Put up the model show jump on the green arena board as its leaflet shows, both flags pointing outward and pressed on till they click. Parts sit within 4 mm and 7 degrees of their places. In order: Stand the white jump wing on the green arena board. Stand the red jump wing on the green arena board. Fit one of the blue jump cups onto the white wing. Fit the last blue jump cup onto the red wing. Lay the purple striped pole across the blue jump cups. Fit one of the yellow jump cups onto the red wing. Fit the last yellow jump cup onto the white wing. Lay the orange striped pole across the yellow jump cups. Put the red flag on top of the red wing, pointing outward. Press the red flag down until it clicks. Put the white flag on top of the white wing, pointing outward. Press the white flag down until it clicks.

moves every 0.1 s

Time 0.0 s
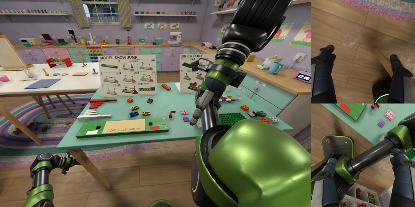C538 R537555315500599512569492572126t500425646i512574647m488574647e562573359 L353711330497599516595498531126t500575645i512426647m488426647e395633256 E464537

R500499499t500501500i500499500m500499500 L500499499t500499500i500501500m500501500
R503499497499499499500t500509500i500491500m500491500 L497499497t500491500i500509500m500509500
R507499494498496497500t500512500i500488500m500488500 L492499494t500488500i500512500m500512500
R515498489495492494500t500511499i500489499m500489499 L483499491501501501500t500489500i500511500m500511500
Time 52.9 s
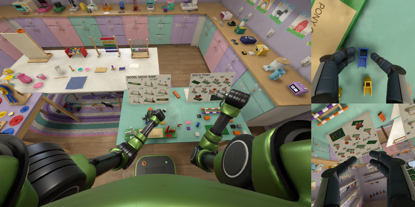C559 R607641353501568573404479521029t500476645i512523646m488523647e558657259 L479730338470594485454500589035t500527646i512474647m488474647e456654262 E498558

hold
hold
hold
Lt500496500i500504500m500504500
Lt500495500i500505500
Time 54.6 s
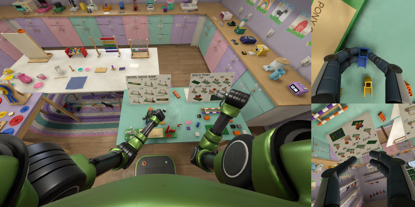C559 R607641353501568573404479521029t500476645i512523646m488523647e558657259 L479730339471594485454500589020t500519645i512482646m488482647e456654263 E498558

Lt500485494i500511496m500512496
L499497499i500511496
L499493499
L499486499t500490496i500509497m500510497
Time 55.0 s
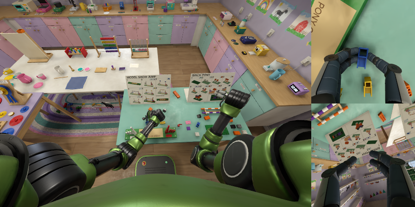C559 R607641353501568573404479521029t500476645i512523646m488523647e558657259 L479729338471594485454500589017t500517644i512483646m488482646e456654262 E498558

L499481499t500492497i500508497m500508497
L499481499
L499485499
L499491499i500507498
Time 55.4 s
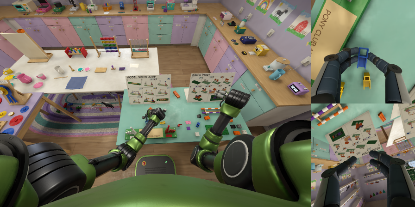C559 R607641353501568573404479521029t500476645i512523646m488523647e558657259 L479723338471594485454500589017t500517645i512483646m488483646e455655261 E498558

hold
hold
hold
L498491498502500499500
L497480497504501497500
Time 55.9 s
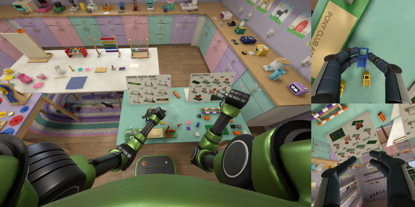C559 R607641353501568573404479521029t500476645i512523646m488523647e558657259 L478722338471594485454500589017t500517645i512483646m488483646e454655261 E498558

L495463494508501494500
R498499498 L493448493512502491500
L491436490515502489500t500491497i500508497
L490428489517503488500t500489496i500509497m500510497
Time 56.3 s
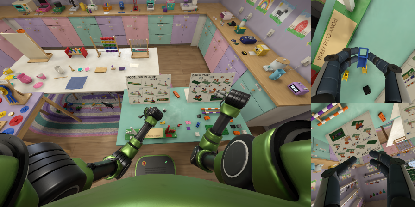C559 R607641353501568573404479521029t500476645i512523646m488523647e558657259 L477706337480598498456493589017t500517645i512483646m488483646e447657251 E498558

R499499499 L489424488517504489500t500488495i500511496m500511496
L488423487515505490500t500487495
L484427483511506493500
L479435478507508497500
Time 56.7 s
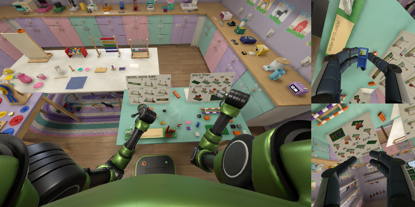C559 R607641353501568574404479521029t500476645i512523646m488523647e559657259 L473680333493598517459482589017t500517644i512483646m488483646e440658240 E498558

L473454471499512503500
L467474465491515510500
L464499463483518515500
L466516464479518517500
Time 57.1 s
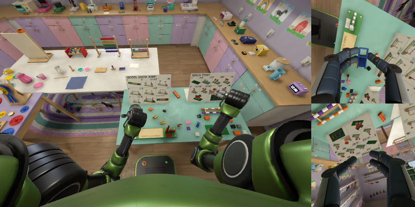C559 R607641353501568574404479521029t500476645i512523646m488523647e559657259 L463668322487598512476485596017t500517644i512483646m488483646e436658233 E498558

L472526470480515515500t500490497i500509497m500510497
L480528478484511511500t500492498i500508498m500508498
L489523487491506506500
L495516494496503503500i500507498m500508497
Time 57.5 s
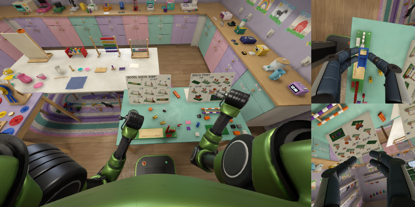C559 R607641353501568573404479521029t500476645i512523646m488523647e559657259 L454677313473596495492503600017t500518645i512483646m488483646e434657228 E498558

L498508497
hold
hold
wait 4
L500502499
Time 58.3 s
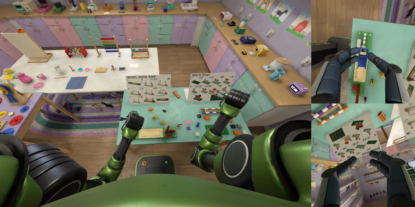C559 R607641353501568573404479521029t500476645i512523646m488523647e559657259 L454679313472596494493504600017t500518645i512483646m488483646e434657227 E498558

L499504499
L499506499
L499508498
L499511498
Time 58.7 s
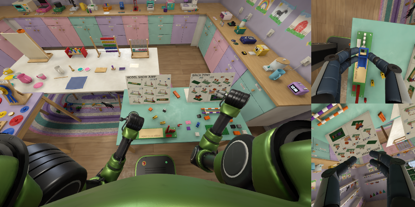C559 R607641353501568573404479521029t500476645i512523646m488523647e559657259 L454681313472596494493504600017t500518645i512483646m488483646e433657226 E498558

L500515498
L500521499
L500526499
L500527499
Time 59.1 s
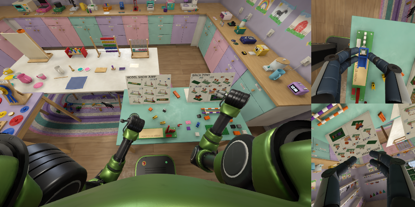C559 R607641353501568573404479521029t500476645i512523646m488523647e559657259 L454688313472596494493504600017t500518645i512483646m488483646e432656225 E498558

L500523499
L500517499
L500510499
L500505499
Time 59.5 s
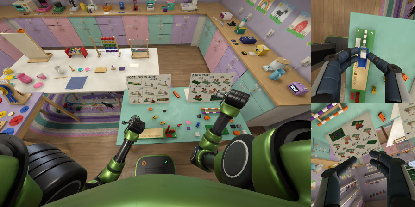C559 R607641353501568573404479521029t500476645i512523646m488523647e559657259 L454695313472596494493504600017t500518645i512483646m488483646e431656223 E498558

hold
hold
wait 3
L500500499501501501500
L500502499
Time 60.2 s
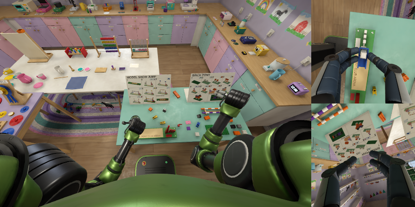C559 R607641353501568573404479521029t500476645i512523646m488523647e559657259 L454696313471596495493503600017t500518645i512483646m488483646e431656223 E498558

L500503499
L500506499
L500509499
L500515499
